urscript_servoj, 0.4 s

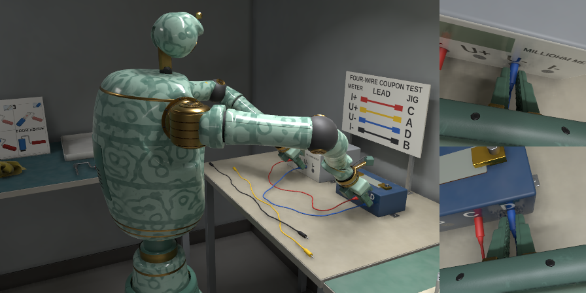R joints 94 29 -122 78 -145 44 69, 662 -206 900, 65 2 -76, 4 -100 1, 10. L joints 93 26 -119 81 -150 54 72, 648 174 900, 64 3 -77, 4 -100 -1, 10. Torso joints 357. Base. Camera -220 -1172 1492, 34 89 -31, 93 -36 -2
servoj([1.6465, 0.5044, -2.1376, 1.3651, -2.5342, 0.7705, 1.2121]) # right
rq_move(231) # right
servoj([1.6193, 0.4497, -2.0794, 1.4055, -2.6160, 0.9490, 1.2641]) # left
rq_move(231) # left
set_torso([0.357])
set_base([0.000, 0.000, 0.0000])

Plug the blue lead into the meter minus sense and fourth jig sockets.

servoj([1.6496, 0.5059, -2.1395, 1.3690, -2.5222, 0.7721, 1.2040]) # right
rq_move(195) # right
servoj([1.6194, 0.4475, -2.0791, 1.4004, -2.5986, 0.9477, 1.2516]) # left
rq_move(204) # left
set_base([-0.001, 0.000, -0.0003])
